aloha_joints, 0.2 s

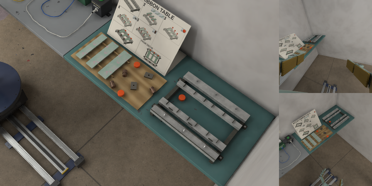R joints 42 14 145 98 53 42, 599 -146 334, 77 38 -52, 30 -92 -25, 176. Torso joints 165. Base. Camera 1543 -208 1349, -31 41 -86, 75 66 5
[0.725, 0.251, 2.522, 1.709, 0.932, 0.725, 1.00, 0.165, 0.000, 0.000, 0.000]

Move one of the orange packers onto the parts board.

[0.722, 0.253, 2.519, 1.707, 0.929, 0.728, 1.00, 0.165, 0.030, 0.000, 0.000]
